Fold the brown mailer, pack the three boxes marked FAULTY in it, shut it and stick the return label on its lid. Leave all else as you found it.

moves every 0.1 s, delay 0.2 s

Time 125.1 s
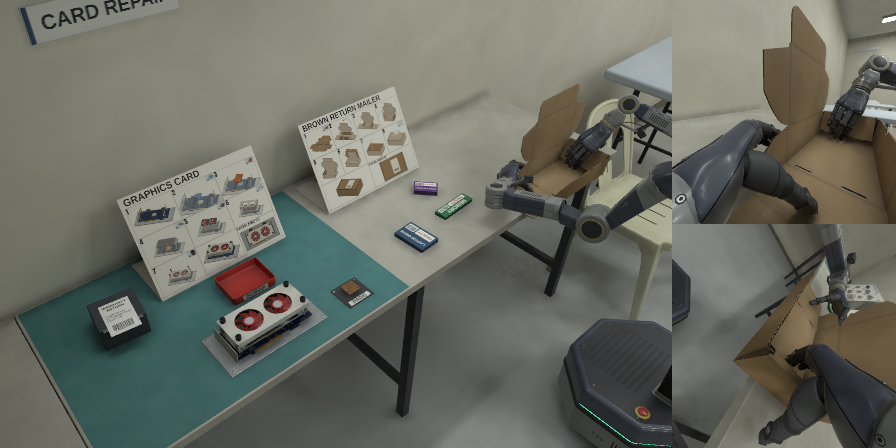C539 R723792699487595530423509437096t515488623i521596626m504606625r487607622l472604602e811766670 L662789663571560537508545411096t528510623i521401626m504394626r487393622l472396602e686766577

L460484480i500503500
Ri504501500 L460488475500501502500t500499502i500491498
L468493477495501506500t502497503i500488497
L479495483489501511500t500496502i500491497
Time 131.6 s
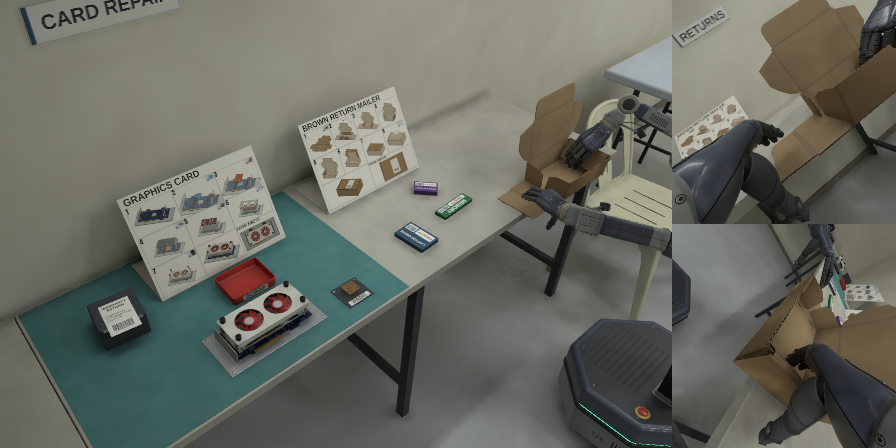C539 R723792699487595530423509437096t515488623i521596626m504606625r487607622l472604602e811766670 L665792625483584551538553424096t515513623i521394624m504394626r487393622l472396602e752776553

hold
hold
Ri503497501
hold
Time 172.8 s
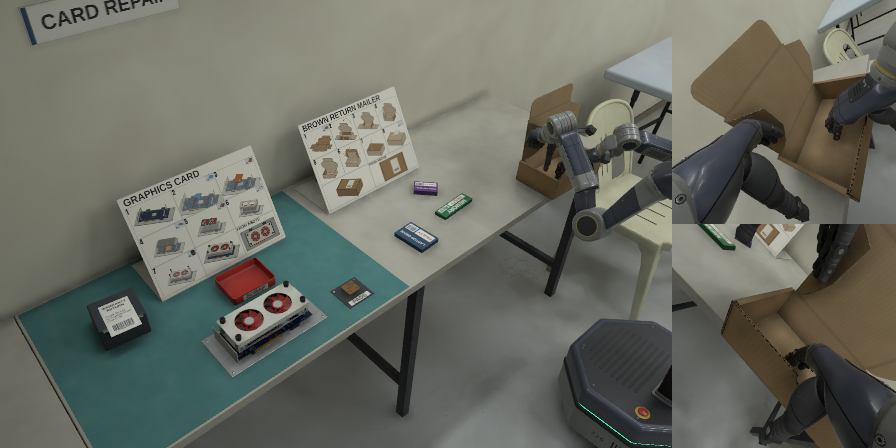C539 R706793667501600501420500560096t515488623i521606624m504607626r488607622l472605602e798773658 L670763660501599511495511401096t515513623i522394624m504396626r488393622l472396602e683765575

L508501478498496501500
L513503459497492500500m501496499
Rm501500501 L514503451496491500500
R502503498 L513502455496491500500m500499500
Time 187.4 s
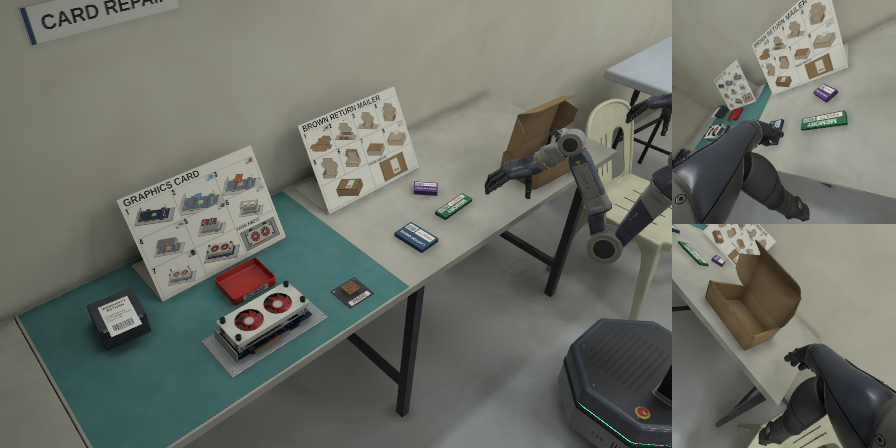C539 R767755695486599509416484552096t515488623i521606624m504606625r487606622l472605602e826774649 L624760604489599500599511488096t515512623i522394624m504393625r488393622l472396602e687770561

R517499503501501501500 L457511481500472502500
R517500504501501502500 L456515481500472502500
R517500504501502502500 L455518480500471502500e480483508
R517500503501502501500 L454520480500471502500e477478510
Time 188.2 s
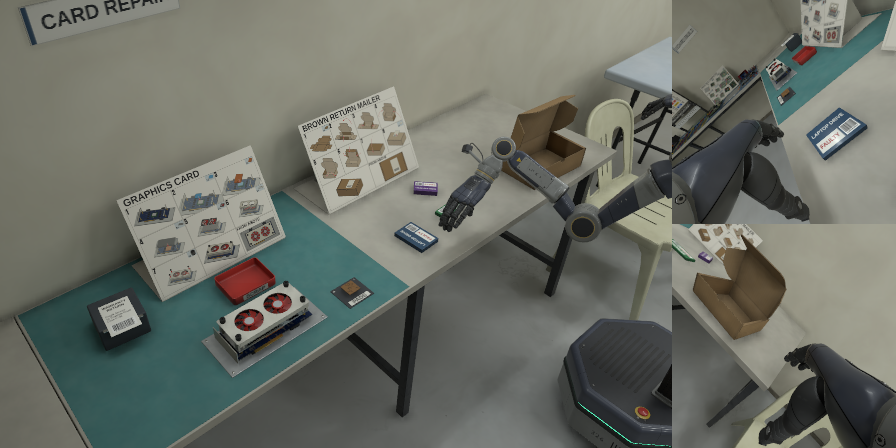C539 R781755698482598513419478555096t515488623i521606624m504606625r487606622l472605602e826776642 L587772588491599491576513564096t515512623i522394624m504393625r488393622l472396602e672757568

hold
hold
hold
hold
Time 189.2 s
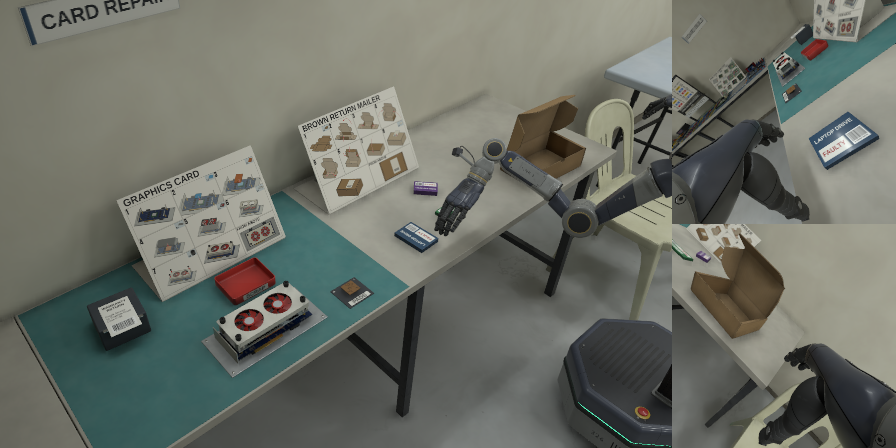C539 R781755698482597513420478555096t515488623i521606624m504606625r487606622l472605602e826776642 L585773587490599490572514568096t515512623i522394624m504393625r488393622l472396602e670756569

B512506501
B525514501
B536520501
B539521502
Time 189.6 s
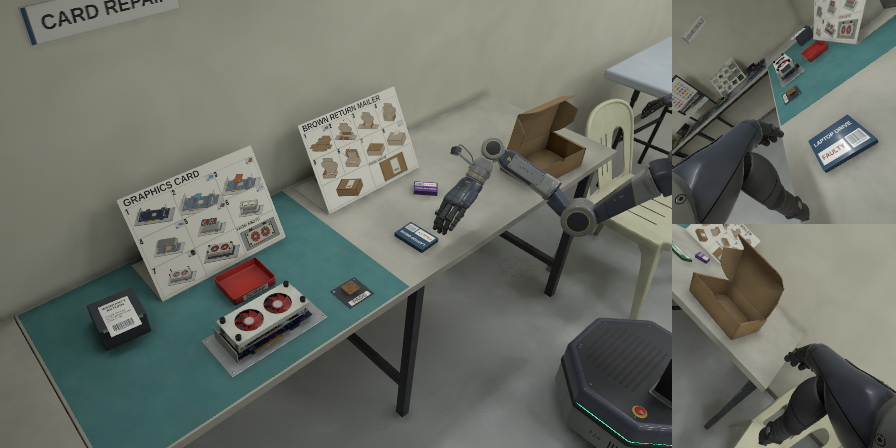C539 R779755700481597513420477555096t515488623i521606624m504606625r487606622l472605602e824776643 L583772588490599490572514568096t515512623i522394624m504393625r488393622l472396602e668756570

B535519502
R503499499 B525513501
L506494497501500501500 B511506500
hold
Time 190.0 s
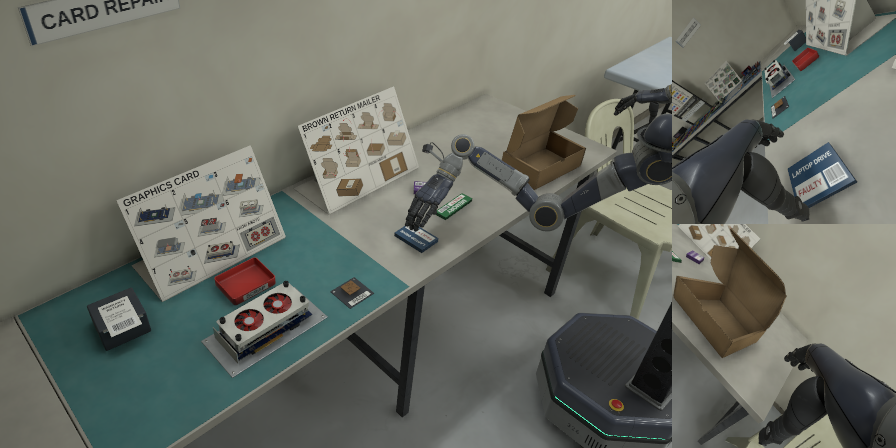C539 R757755708482598513419478554096t515488623i521606624m504606625r487606622l472605602e804776651 L562775595491599490572514568096t515512623i522394624m504393625r488393622l472396602e649756577

hold
hold
hold
hold
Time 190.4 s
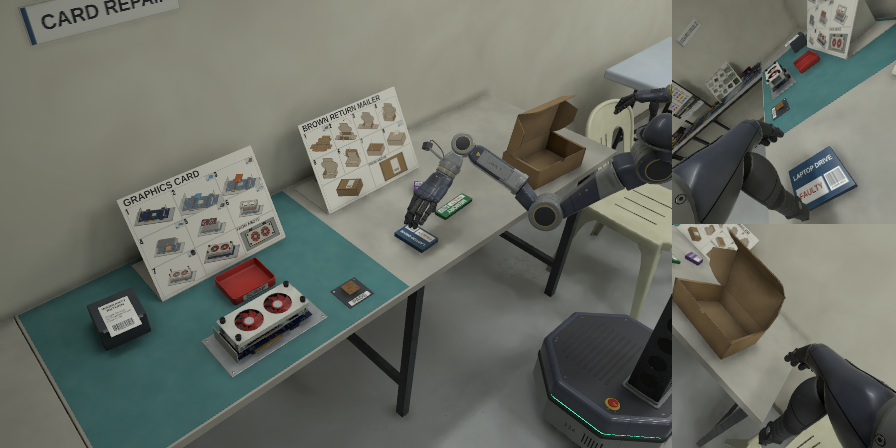C539 R759755707481597513419477555096t515488623i521606624m504606625r487606622l472605602e804776651 L564773594490599491572514568096t515512623i522394624m504393625r488393622l472396602e649756577

hold
hold
hold
hold
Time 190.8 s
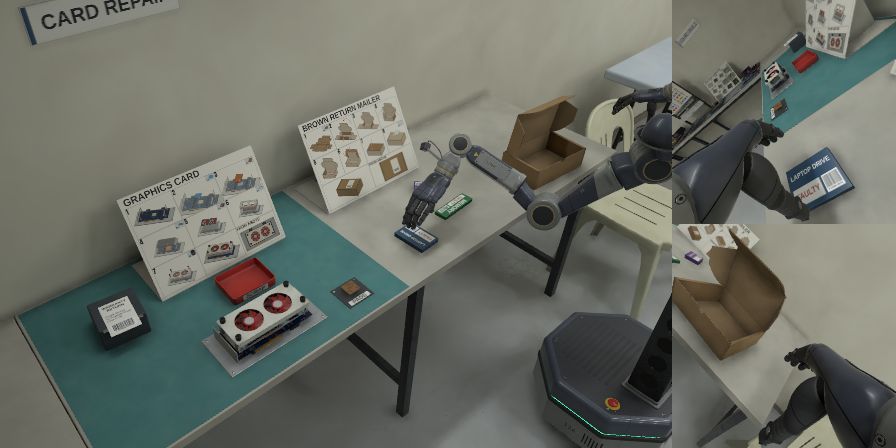C539 R758755707482597513419478555096t515488623i521606624m504606625r487606622l472605602e804776651 L563773595490599491572514568096t515512623i522394624m504393625r488393622l472396602e648756577

hold
hold
hold
hold
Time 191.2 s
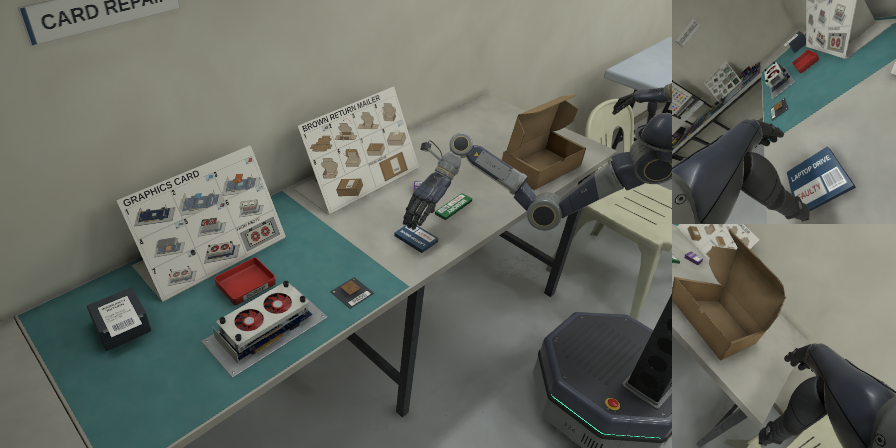C539 R758755707482597513419478555096t515488623i521606624m504606625r487606622l472605602e804776651 L563773595490599491572514568096t515512623i522394624m504393625r488393622l472396602e648756577

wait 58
L497513504504500496500
L494528507508500492500
L495533506507500493500
L497533503504500496500
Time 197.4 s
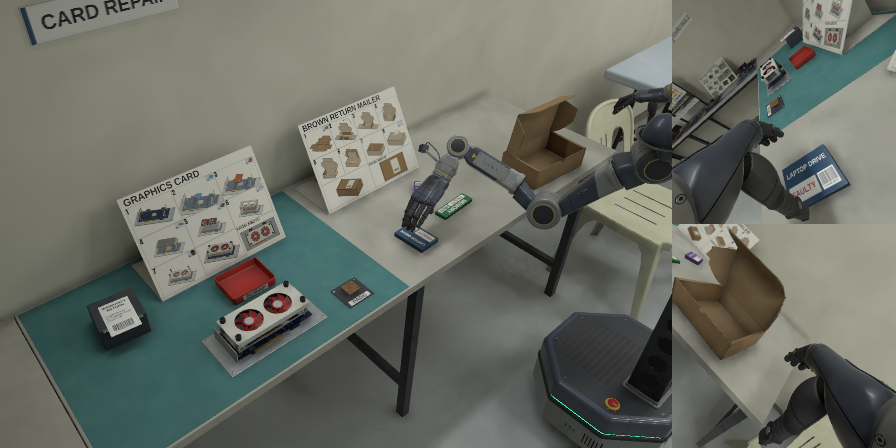C539 R759755707482597513419478555096t515488623i521606624m504606625r487606622l472605602e804776651 L562780597496600497572505569096t515512623i522394624m504393625r488393622l472396602e648754578

L500528501
L501522500
L501512499
hold
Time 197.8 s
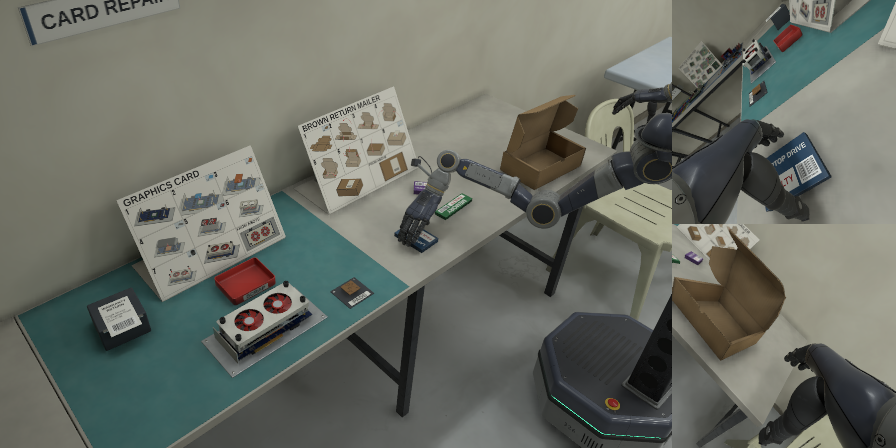C539 R758755707482597513419478555096t515488623i521606624m504606625r487606622l472605602e804776651 L561791598500600500572500569096t515512623i522394624m504393625r488393622l472396602e648755579

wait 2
L501499500
Lt500489502i499510502m500505500r500505500l500503502
hold
Li500507501m500505500r500505500l500503502
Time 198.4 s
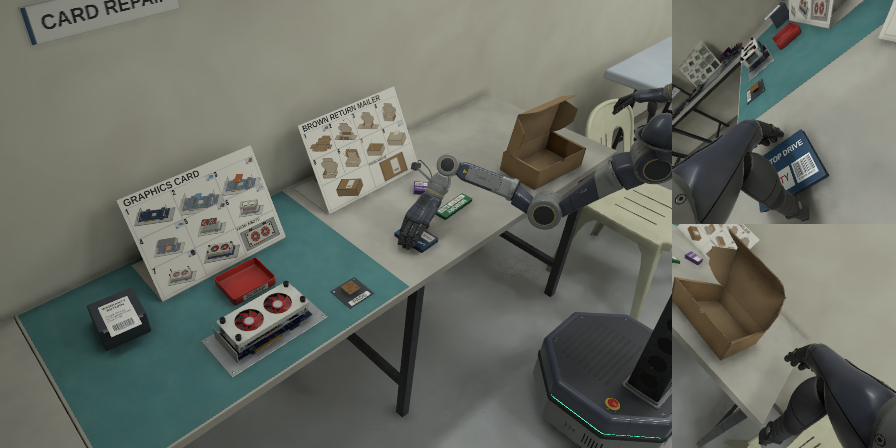C539 R758755707482597513419478555096t515488623i521606624m504606625r487606622l472605602e804776651 L561794598500600500572500569096t515512623i522395624m504394625r488394622l472396602e649756579

Lt500495500i500504500m500505500r500505500l500504502
Lm500505500r500505500
Lt499497500i500503500m500505500r500505500l500503501
Lt499496500i500503500m500505500r500505500
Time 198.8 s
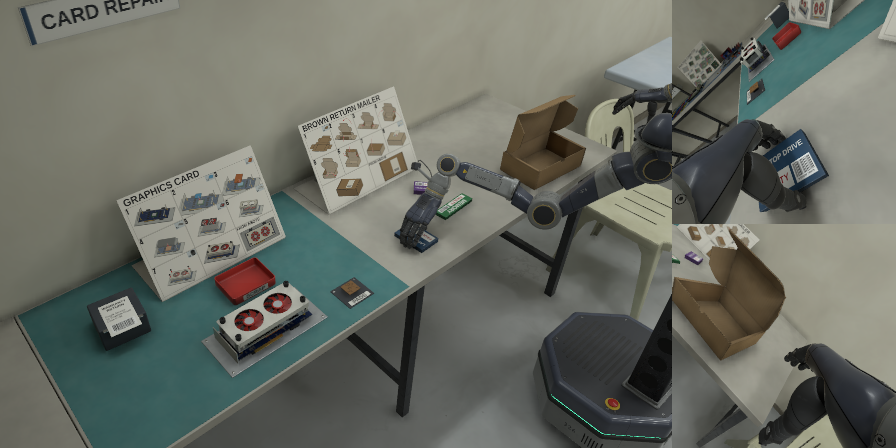C539 R758755707482597513419478555096t515488623i521606624m504606625r487606622l472605602e804776651 L561794598500600500572500569081t516500625i521406626m504401625r488401622l472401605e649756579

Lt500495500i500503500m500505500r500505500
Lt500501500i500498500m500505500r500505500l500507503
Lm500505500r500501500l501515503
Lt500491500i500504500m500501500r500501500l501505502
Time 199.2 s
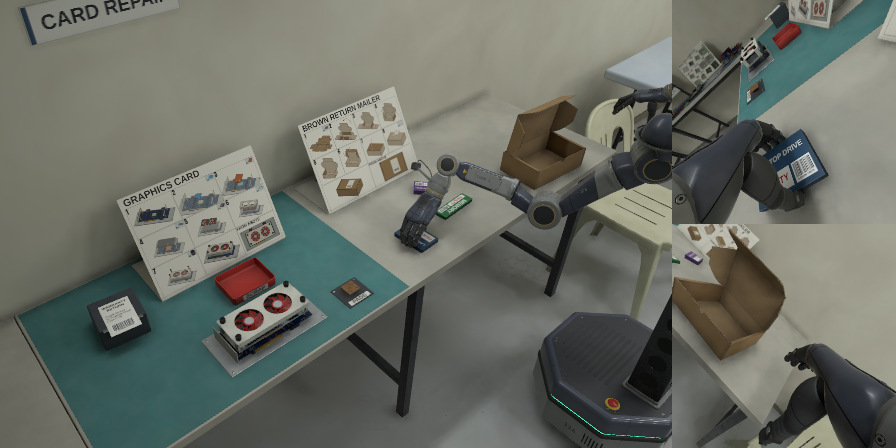C539 R758755707482597513419478555096t515488623i521606624m504606625r487606622l472605602e804776651 L561794598500600500572500569075t515498624i521407626m504407625r488407621l472403606e649756579

Lt501477500i500511501m500502500r500503500
Lt501467497i500516500m500506499r500504500
Lm500508499r500505500
L503489499499500501500i500516500m500509500l500501501
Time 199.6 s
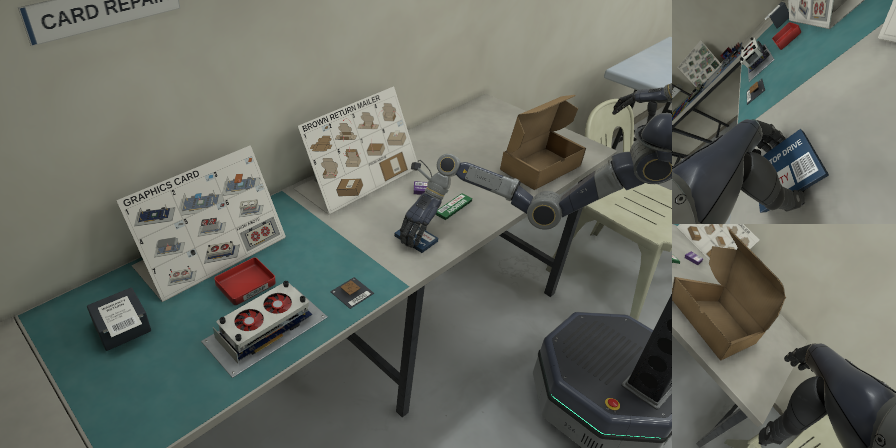C539 R758755707482597513419478555096t515488623i521606624m504606625r487606622l472605602e804776651 L561794598500600500572500569073t516496625i521408626m504407625r488408621l473410609e649756579

L508465499498500503500
L517447500496501504500
L529445503495504506500
L540455508495509506500e512514492
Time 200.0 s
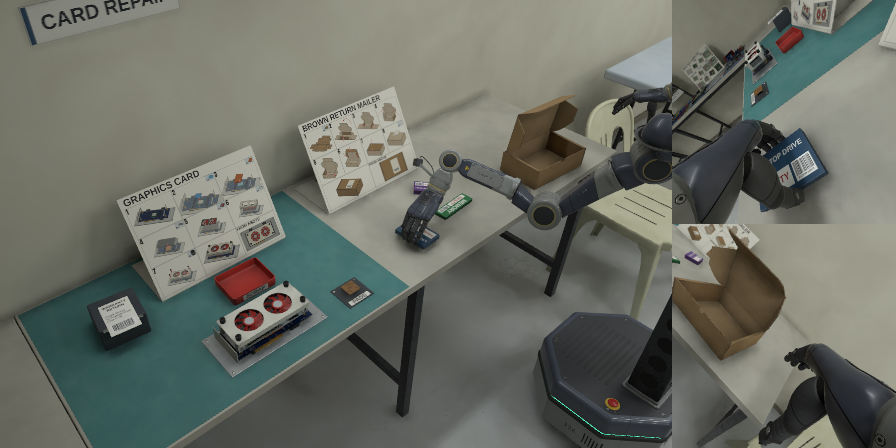C539 R758755707482597513419478555096t515488623i521606624m504606625r487606622l472605602e804776651 L563784598497600498573504569072t516495625i521408626m504408625r487408621l473410609e650757578

L550471515496516504500
L555484521498522502500
L557492524499526501500
L558496525500527500500t499471497m501509499
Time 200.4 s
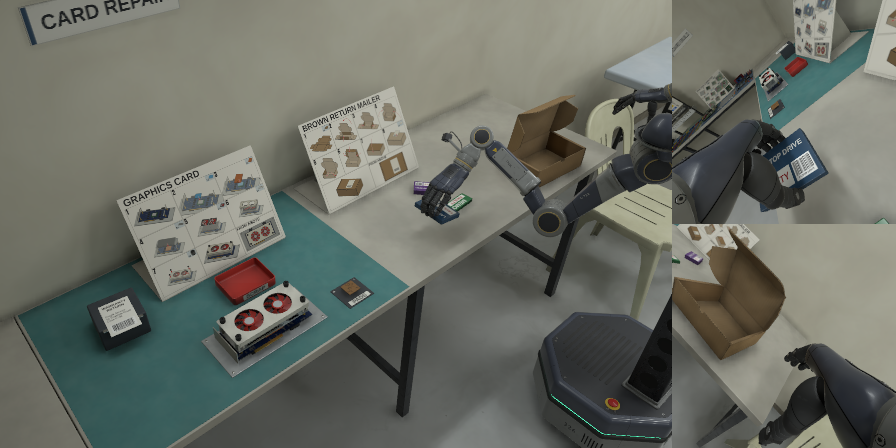C539 R758755707482597513419478555096t515488623i521606624m504606625r487606622l472605602e804776651 L578768602488599493581514557072t516495625i521408626m504408625r487408621l473411609e655762576

L558497526500527500500
L558497526500527500500e526514492
L558497525500527500500e523511492
L557497525500527499500e522509495
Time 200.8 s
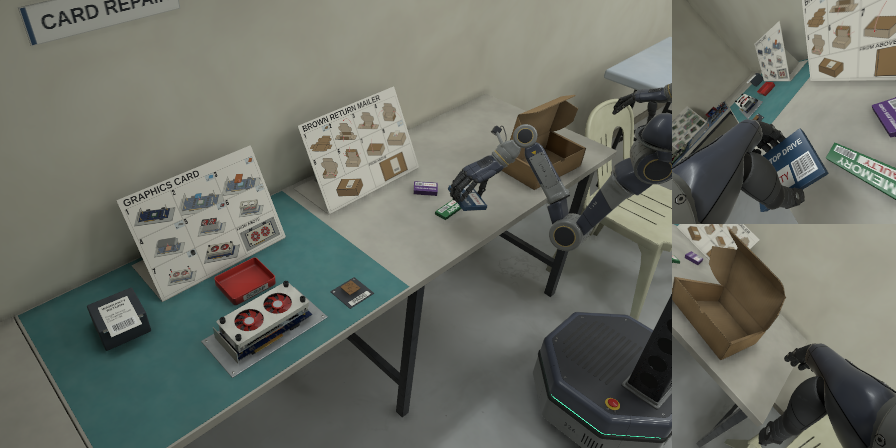C539 R758755707482597513419478555096t515488623i521606624m504606625r487606622l472605602e804776651 L603765613484599498596516521072t516495625i521408626m504408625r487408621l473411609e669772572

L557496526500527499500
L557497527500527500500
L556498529500527500500
L555499530500526500500
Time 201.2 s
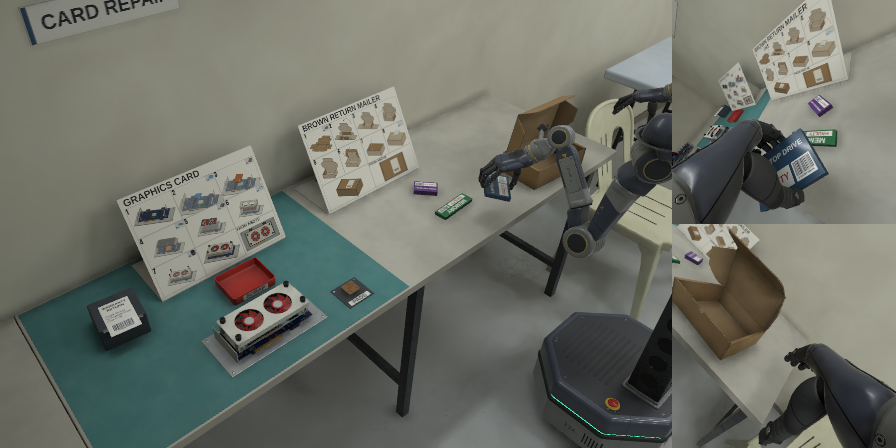C539 R759755707482597513419478555096t515488623i521606624m504606625r487606622l472605602e804776651 L629764625484599504597516481072t516495625i521408626m504408625r488408621l473411609e679776570

L553500531500524500500
L553500532500524500500e498499506
L552500533501524500500t498471497r501506500e493498509
L551500533501523500500e491497513
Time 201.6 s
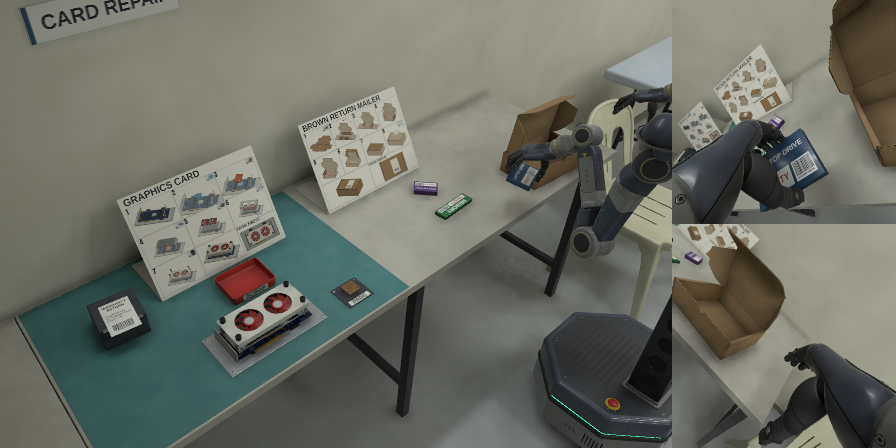C539 R759755707482597513419478555096t515488623i521606624m504606625r487606622l472605602e804776651 L653763639486599509582517445072t516495625i521408626m504408625r488408621l473411609e685778571

L552500533500523500500e489495517
L543500527500519500500e491494517
L522500514500510499500e495497509
L506500503501503499500e499500502
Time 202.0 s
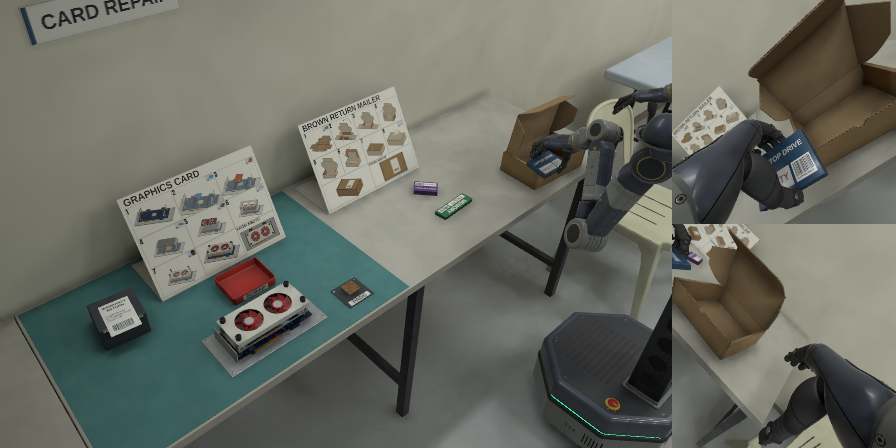C539 R759755707482597513419478555096t515488623i521606624m504606625r487606622l472605602e804776651 L679764655490598514553517417072t515495625i521408626m504408625r488408621l473411609e680776579

hold
hold
hold
hold
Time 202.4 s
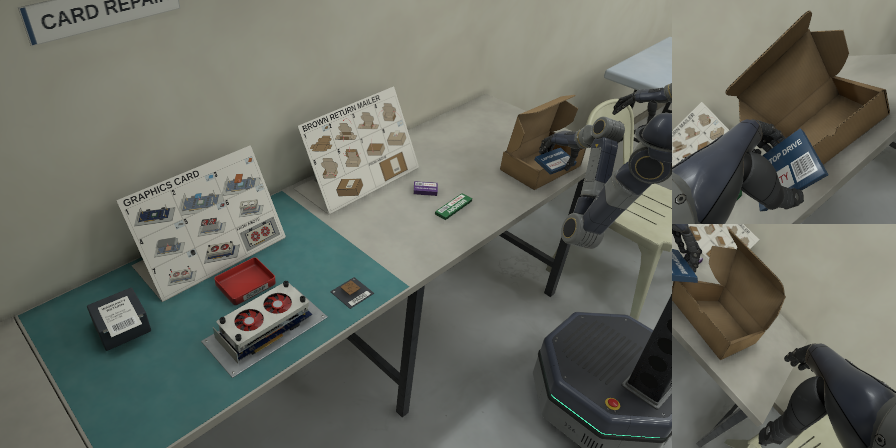C539 R759755707482597513419478555096t515488623i521606624m504606625r487606622l472605602e804776651 L682764658491598515549518415072t514495625i521408626m504408625r488408621l473411609e680776579

L499499498
Lt501471497i499516500
hold
hold
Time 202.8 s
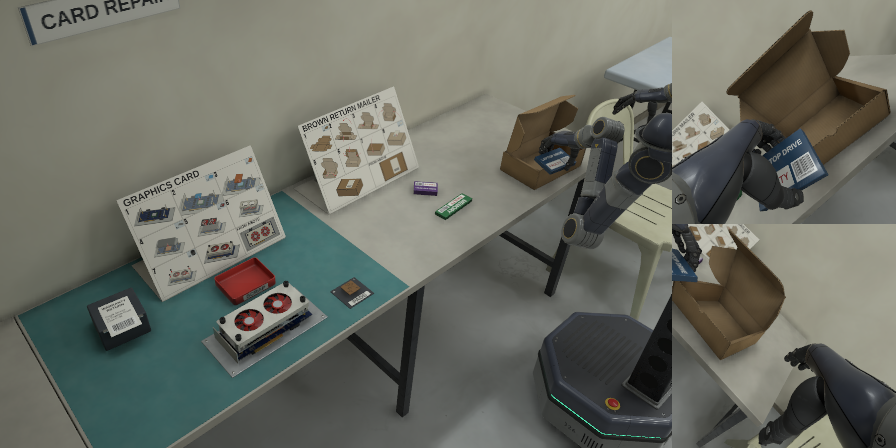C539 R759755707482597513419478555096t515488623i521606624m504606625r487606622l472605602e804776651 L682764658491598515549518415072t515495625i521408626m504408625r488408621l473411609e680776579

L500499499
hold
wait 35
L508500519501499501500
L516501539501498501500
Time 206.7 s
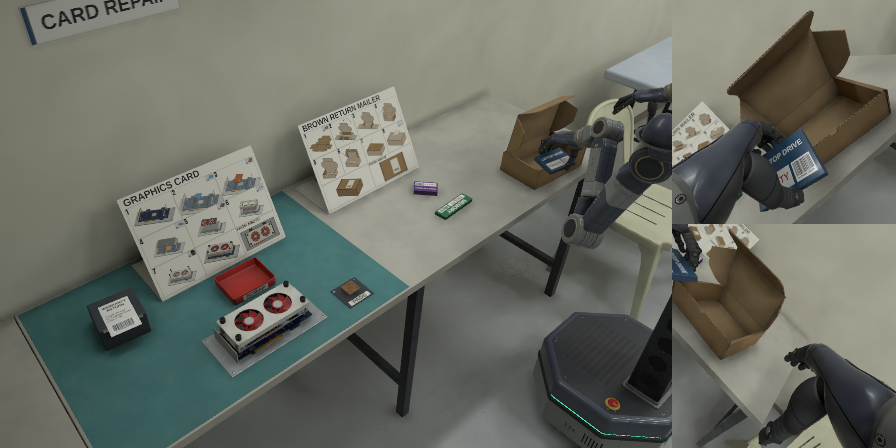C539 R759755707482597513419478555096t515488623i521606624m504606625r487606622l472605602e804776651 L682764658491598515549518415072t515495625i521408626m504408625r488408621l473411609e680776579

L518502546501498501500
L514504547502497500500
L506507547501496499500
L498511545498495499500
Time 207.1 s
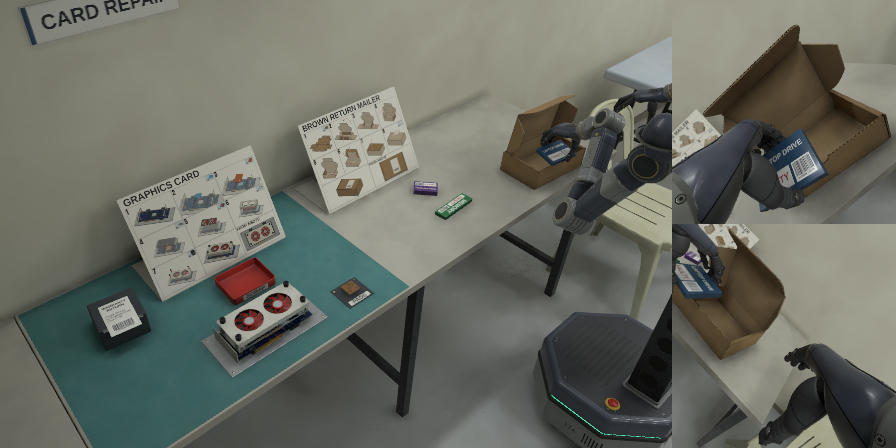C539 R759755708482597513419478555096t515488623i521606624m504606625r487606622l472605602e804776651 L688765677490598516552519417072t515495625i521408626m504408625r488408621l473411609e676769595

L494523536495496497500
L493536525494497494500e500494509
L493544514492498493500
L494546506492499494500
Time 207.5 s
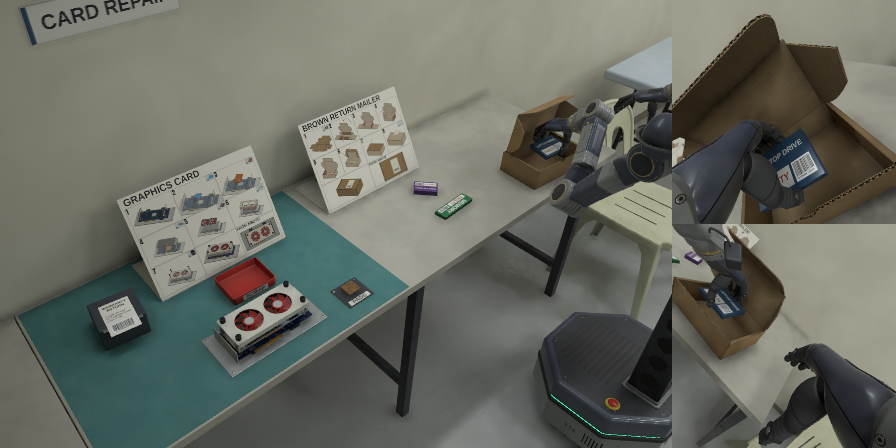C539 R759755708482597513419478555096t515488623i521606624m504606625r487606622l472605602e804776651 L687776694494599508558510419072t515495625i521408626m504408625r488408621l473411609e676764604

L498536501495500496500
L499522499
L500510498
hold
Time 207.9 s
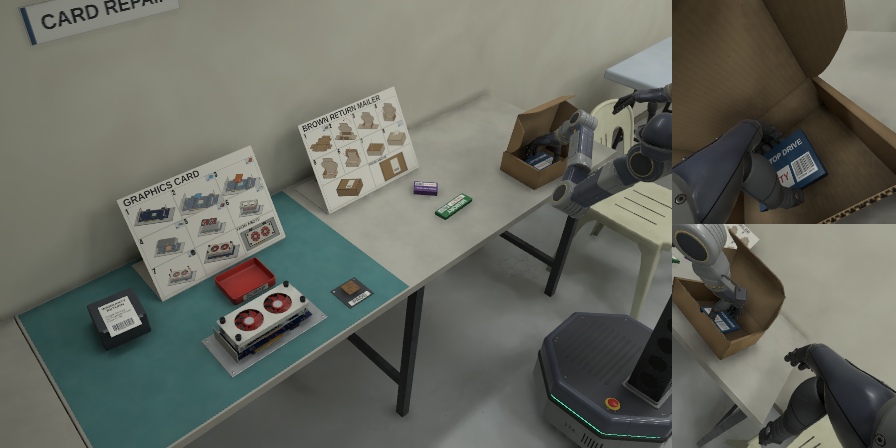C539 R759755707482597513419478555096t515488623i521606624m504606625r487606622l472605602e804776651 L686792695500600499558500419072t515495625i521408626m504408625r488408621l473411609e677766603

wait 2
Lt500479499i500511501m500506500r500504501
Lt500494500i500503500m500502500r500501500
Lt500501500i500499500m500499500r500499500l500499500
Lt500502500i500498500m500498500r500498500l500498499
Lt500503500i500497500m500496500r500496500l500497499
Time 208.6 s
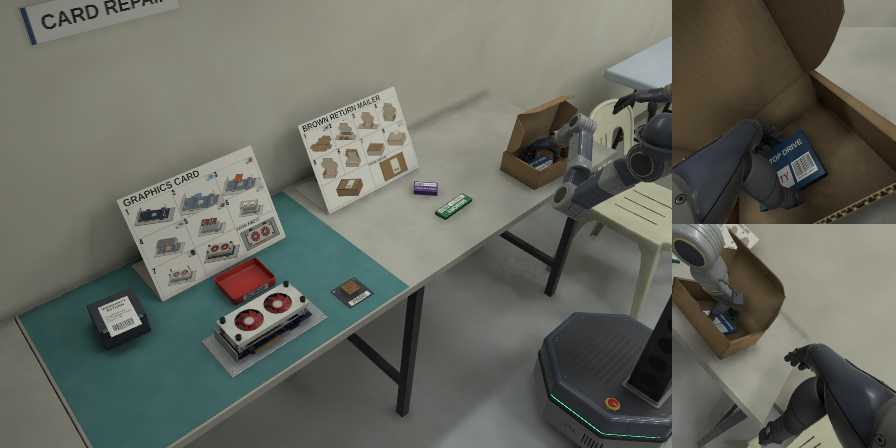C539 R759755707482597513419478555096t515488623i521606624m504606625r487606622l472605602e804776651 L686793695500600500558500419074t515497625i521408626m504407625r488407621l473411609e677766602

Lt500504500i500496500m500496500r500495500l500494498
Lt500508500i500494500m500494500r500494500l500492497
Li500496500m500496500l499492496
hold
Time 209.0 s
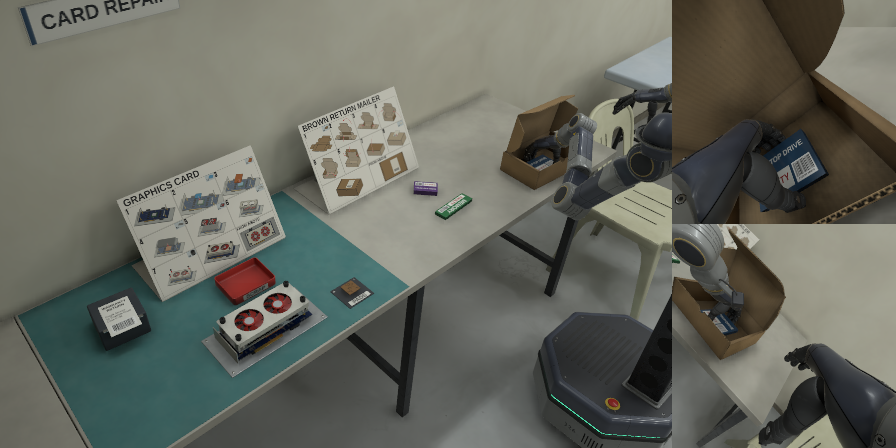C539 R759755707482597513419478555096t515488623i521606624m504606625r487606622l472605602e804776651 L686793695500600500558500419086t515503625i521402626m504402625r488401622l473405607e677766602

hold
L500494498
L501473497502500501500
L502452495504500502500
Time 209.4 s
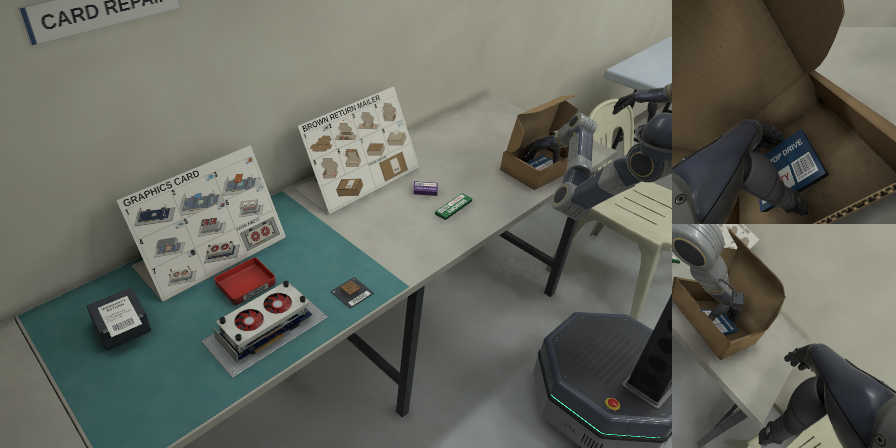C539 R759755707482597513419478555096t515488623i521606624m504606625r487606622l472605602e804776651 L686792695500600500558500419092t515507625i521400626m504400625r488400622l473403606e677766602

L505445488506501504500e492491508
L507449478507502506500e492496501
L504464463505505504500e494506485
L499478450503509502500e495515471
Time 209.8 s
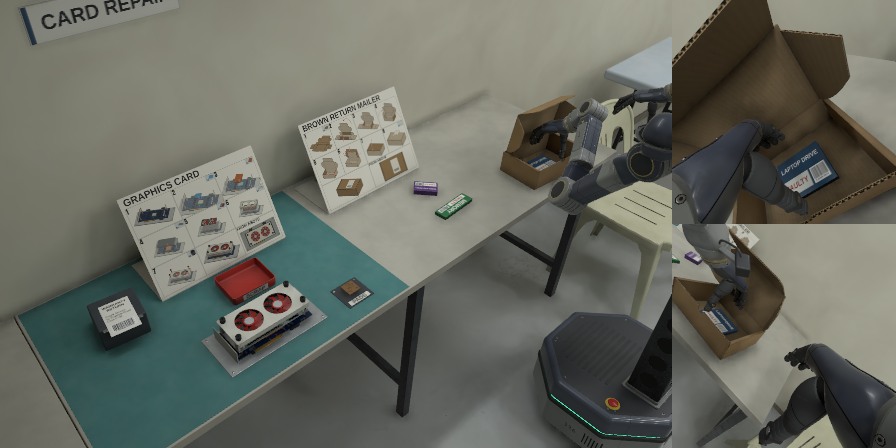C539 R759755708482597513419478555096t515488623i521606624m504606625r487606622l472605602e804776651 L687772692495600508557509419092t515507625i521400626m504400625r488399622l473403606e675763605

L491487444501508501500e498518463
L484492445499505500500
L471496454499497499500
L460500462499490500500
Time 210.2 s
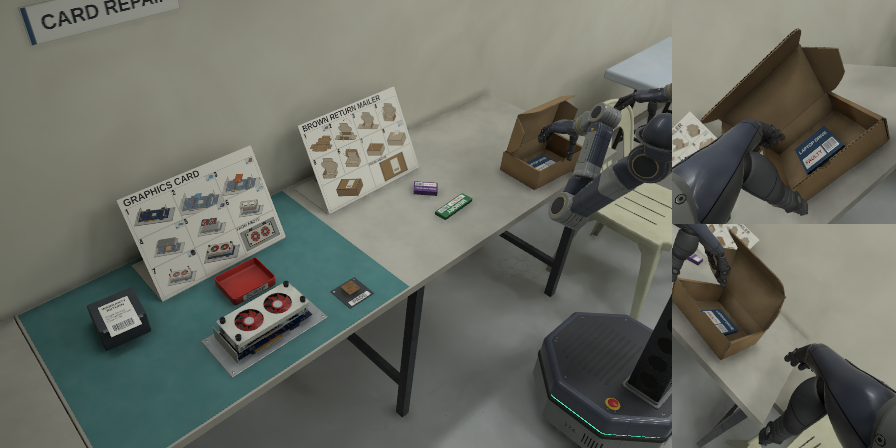C539 R759755707482597513419478555096t515488623i521606624m504606625r487606622l472605602e804776651 L685762671493599513548515414092t515507625i521400626m504400625r488399622l473403606e673769594

L454502465499486500500
L452502467499485500500
L452502468499485500500
L451502471500485500500e502503484
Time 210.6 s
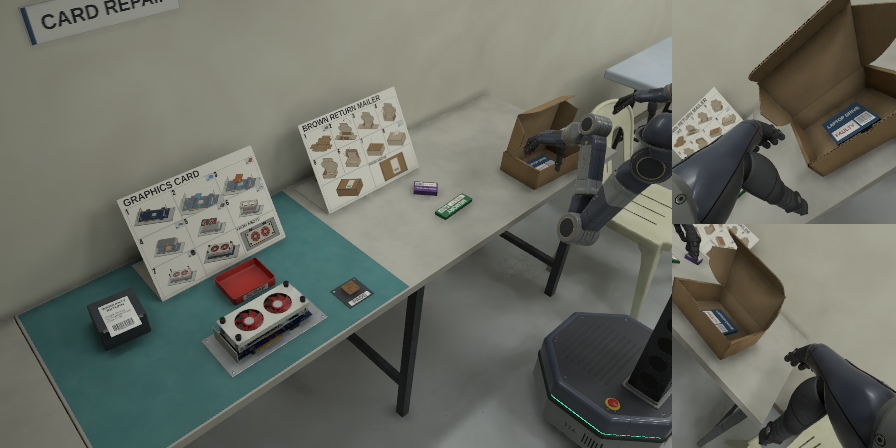C539 R759755707482597513419478555096t515488623i521606624m504606625r487606622l472605602e804776651 L667762654491599512561514422092t515507625i521400626m504400625r488399622l473403606e677774580

L449503478500484500500e495500489
L447504488499484500500e490496497
L446505501499486501500e484493504
L446507511500487501500e479490508
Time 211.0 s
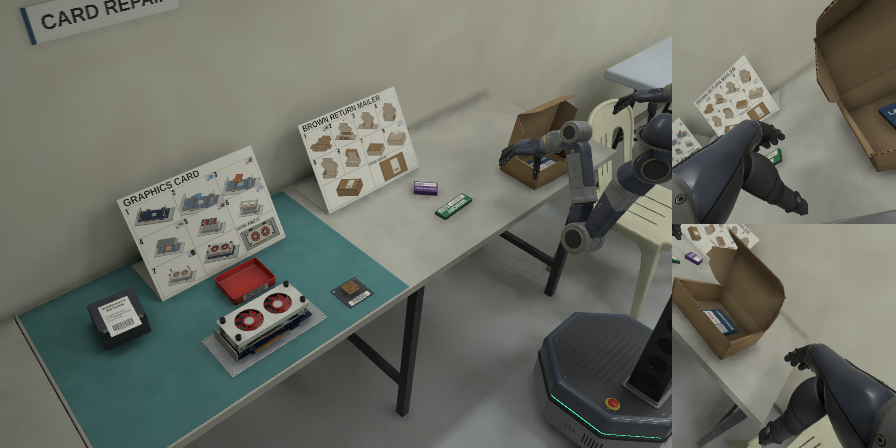C539 R759755707482597513419478555096t515488623i521606624m504606625r487606622l472605602e804776651 L642764643490599508580513441092t515507625i521400626m504400625r488399622l473403606e676775572

L446508515500487501500e477488511
L446507515500487501500e477486513
L446507515501487501500e477484514
L446507516501487501500
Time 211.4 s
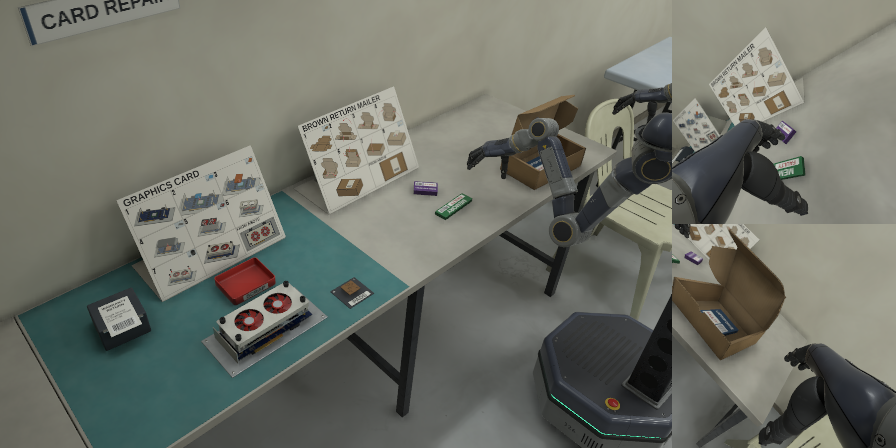C539 R758755707482597513419478555096t515488623i521606624m504606625r487606622l472605602e804776651 L620767647488599505589513456092t515507625i521400626m504400625r488399622l473403606e669772576

L446507516501487501500
L447507516501488501500
L447507516501488501500
L452506515500488501500
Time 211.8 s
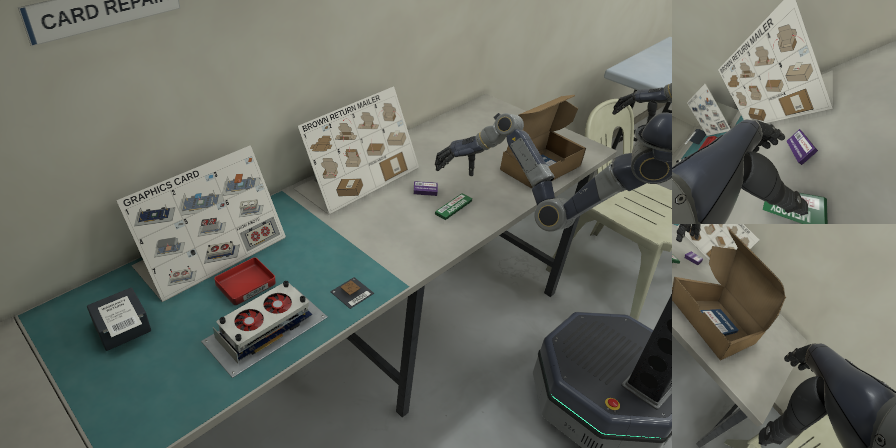C539 R758755707482597513419478555096t515488623i521606624m504606625r487606622l472605602e804776651 L592771655487599503596513477092t515507625i521400626m504400625r488399622l473403606e656761585

L473503509500493501500
L493500503
hold
L502499500501500501500
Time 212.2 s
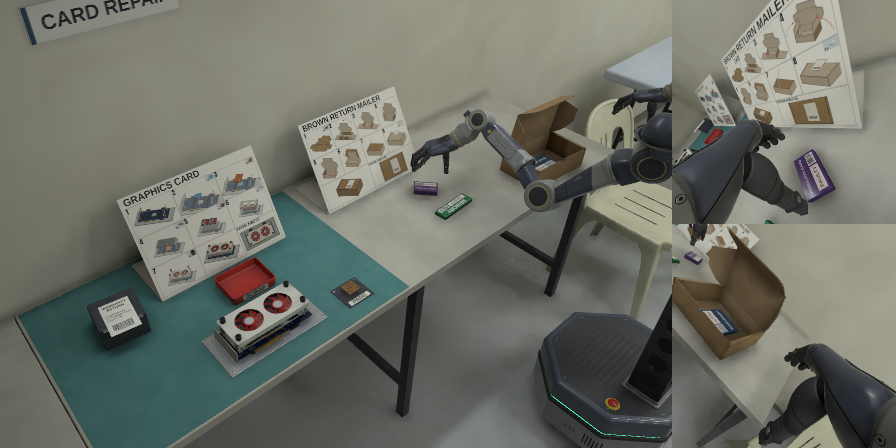C539 R758755707482597513419478555096t515488623i521606624m504606625r487606622l472605602e804776651 L579773659487599501598513487092t515507625i521400626m504400625r488399622l473402606e651753592

L501500500
hold
hold
hold
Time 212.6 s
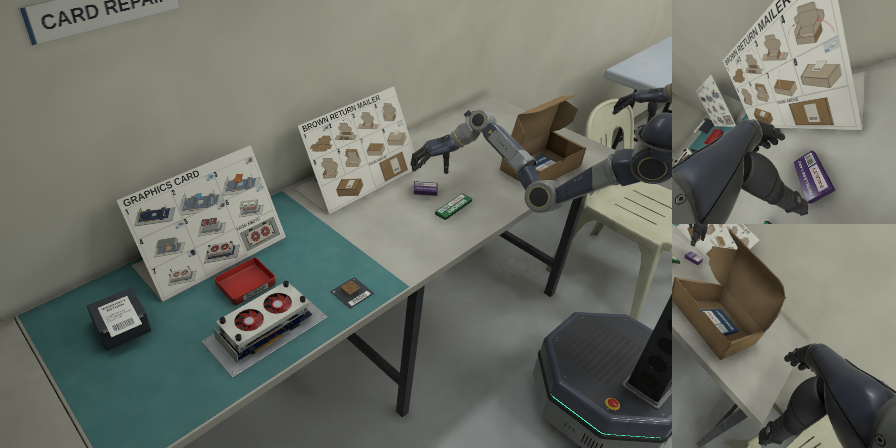C539 R758755707482597513419478555096t515488623i521606624m504606625r487606622l472605602e804776651 L579773659486599502598514487092t515507625i521400626m504400625r488399622l472402606e651753592

hold
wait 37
L497514503499500494500t500504499i500496499m500496500r500496500l500496498
L494529507499500489500i500495499m500495500r500495500l500495497
L495534506499500491500
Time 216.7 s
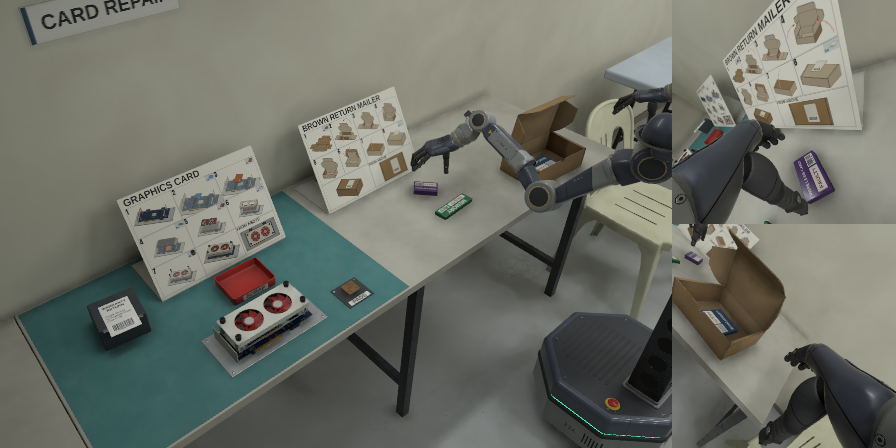C539 R759755707482597513419478555096t515488623i521606624m504606625r487606622l472605602e804776651 L579774659487599502598513487092t515507625i521400626m504400625r488399622l472401605e651752593

L498533503499500495500
L500528501500500498500t500501500
L501521500
L501512499
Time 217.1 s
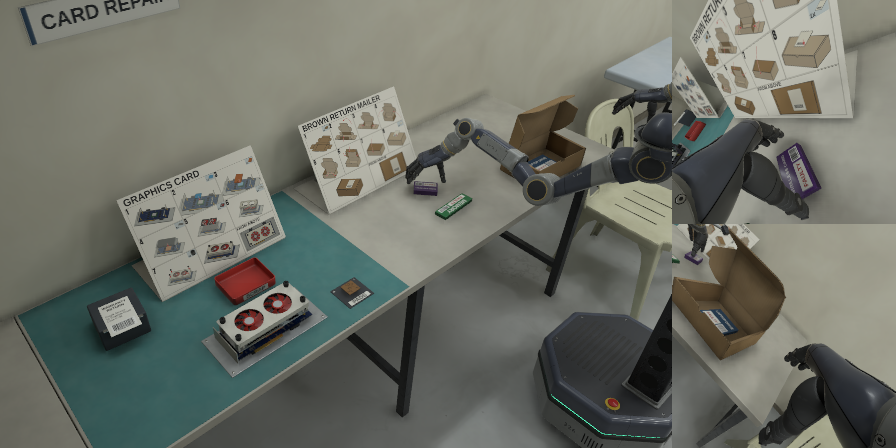C539 R758755707482597513419478555096t515488623i521606624m504606625r487606622l472605602e804776651 L577787662499600500599500487096t515511624i521395624m504395625r488395622l473399604e651750596

hold
hold
hold
hold
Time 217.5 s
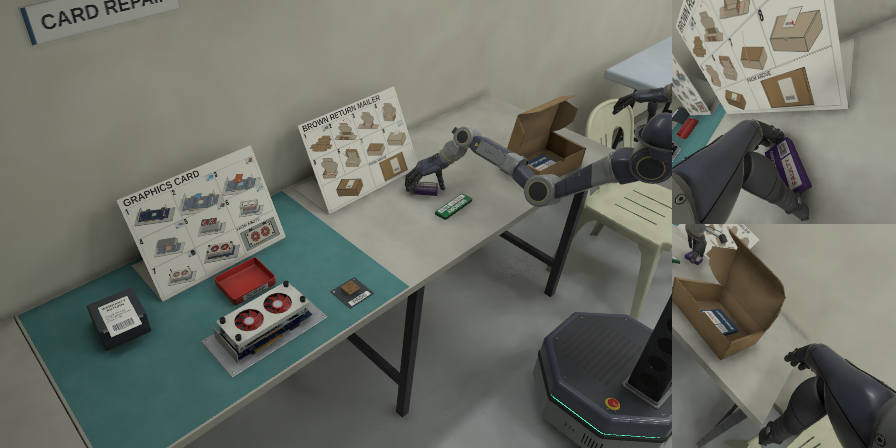C539 R758755707482597513419478555096t515488623i521606624m504606625r487606622l472605602e804776651 L577794662500600500599500487096t515511623i521395624m504395625r488395622l473399604e652751596

hold
L501498499
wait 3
Lt500494501i500505501m500505500r500505500l499505503
hold
Lt500494501i500506500m500505500r500505500l500505502
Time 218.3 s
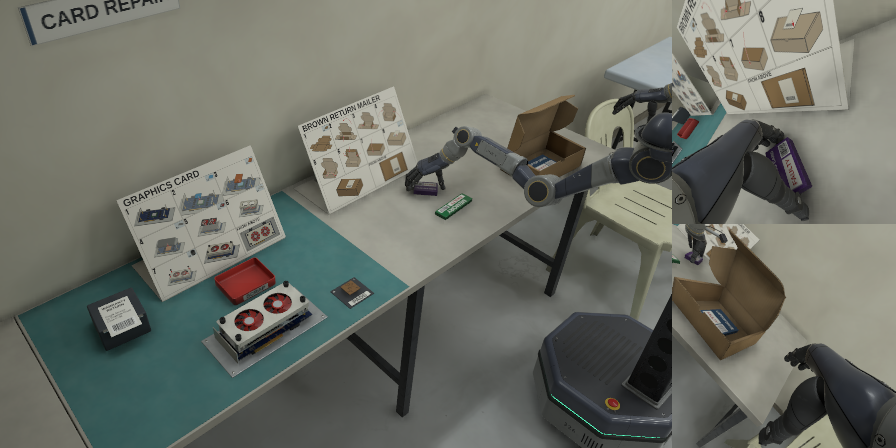C539 R758755707482597513419478555096t515488623i521606624m504606625r487606622l472605602e804776651 L577793662500600500599500487096t515511623i521395624m504395625r488395622l473399604e652752596

Li500505500m500505500r500505500l500505502
Lt500498500i500505500m500505500r500505500l500506502
Li500505500m500505500r500505500l500506501
Li500505500m500505500r500505500l500503500
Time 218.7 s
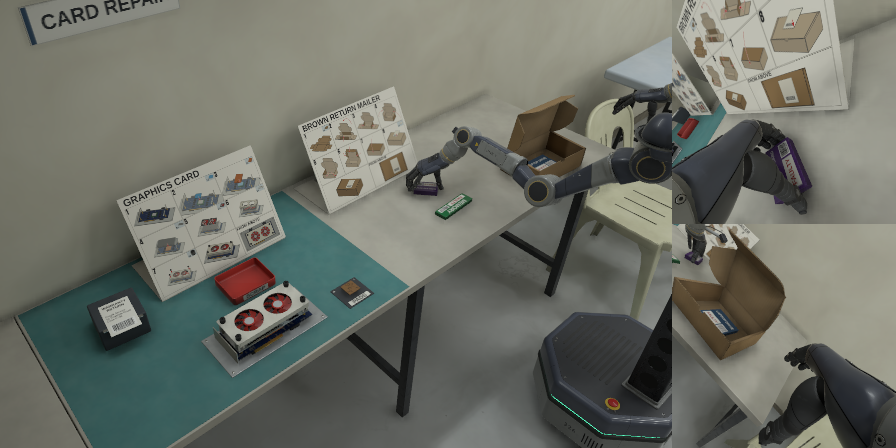C539 R758755707482597513419478555096t515488623i521606624m504606625r487606622l472605602e804776651 L577793662500600500599500487087t515505624i521403625m504402625r488401622l473409608e652752596

Lt500498499i500505500m500505500r500505500l499500499
Lt500496500i500505500m500505500r500505500l499497498
Lt500498500i500501500m500505500r500505500l499497498
Lt499500500i500499500m500501500r500505500l499496498
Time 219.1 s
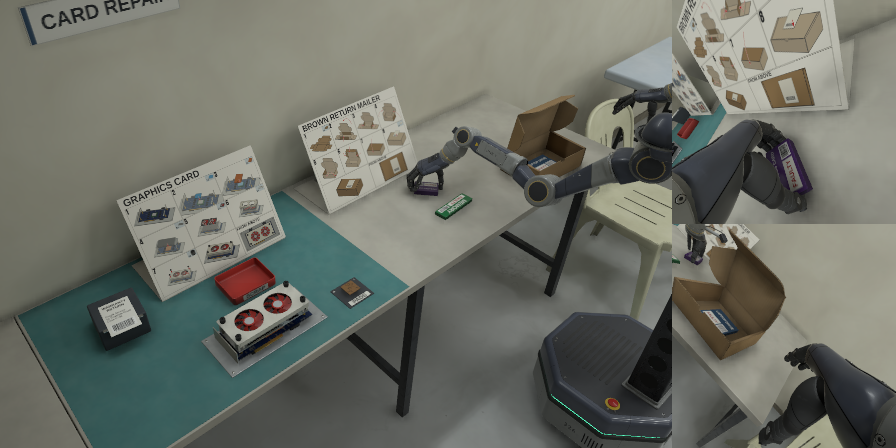C539 R758755707482597513419478555096t515488623i521606624m504606625r487606622l472605602e804776651 L577793662500600500599500487078t516503624i521410625m504409625r488409622l473418611e652752596

Lt500488501i500505500m500501500r500501500
Lt500476501i500511500m500504500r500502500
Lt501467499i499516500m500508499r500504500l499496498
L503490499m500509499r500505500l499496498
